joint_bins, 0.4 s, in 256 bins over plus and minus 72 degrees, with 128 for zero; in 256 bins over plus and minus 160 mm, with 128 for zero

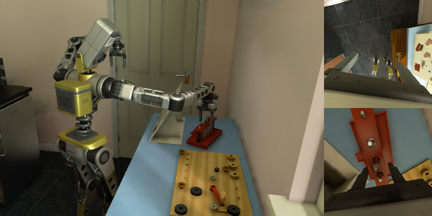R joints 65 69 -56 64 -103 95 -8, 446 -557 993, 0 -1 -100, -1 -100 1, 57. L joints 129 28 -113 71 -57 98 -141, 498 180 1226, 0 0 -100, 0 -100 0, 110. Torso joints 465. Base. Camera -972 -1106 1626, 80 49 -35, 53 -85 3

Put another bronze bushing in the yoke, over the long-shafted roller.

112 165 128 163 150 117 142 107 128 128 128 128 128 128 128 255 128 128 128 128
